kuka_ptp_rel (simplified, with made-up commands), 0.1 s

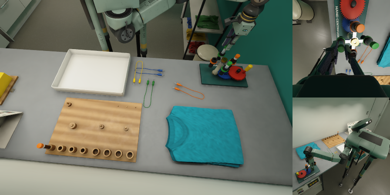R joints -110 107 78 76 76 105 138, 427 535 200, 1 -1 -100, 95 -32 1, 19. Torso joints 618. Base. Camera 884 -15 720, -43 10 -90, 22 98 0

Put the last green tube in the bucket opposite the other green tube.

PTP_REL {A1 -0.07, A2 -0.20, A3 0.11, A4 0.24, A5 0.12, A6 -0.20, A7 -0.09}
GRIP(15.6)
